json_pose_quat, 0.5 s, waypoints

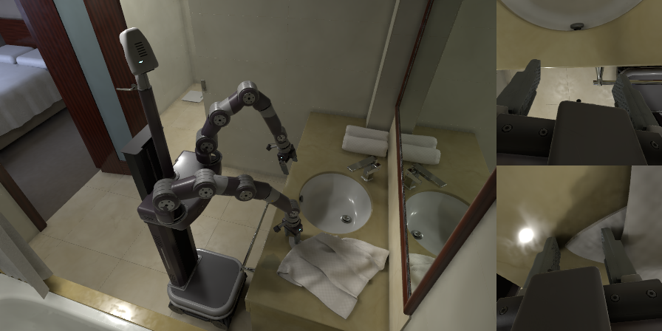R 534 63 818, 6 3 -100, 85 -52 3, 53. L 446 361 1023, 26 11 -96, -24 -95 -18, 91. Camera 667 -857 2094, -27 71 -65, 95 32 -4
{"right": {"position": [0.534, 0.063, 0.818], "rotation": [0.001, 0.872, 0.488, 0.031], "gripper": 0.053}, "left": {"position": [0.446, 0.361, 1.023], "rotation": [0.074, -0.981, 0.133, -0.121], "gripper": 0.091}}

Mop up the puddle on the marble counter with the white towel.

{"right": {"position": [0.534, 0.064, 0.814], "rotation": [0.001, 0.872, 0.488, 0.033]}, "left": {"position": [0.447, 0.361, 1.022], "rotation": [0.072, -0.982, 0.129, -0.118]}}
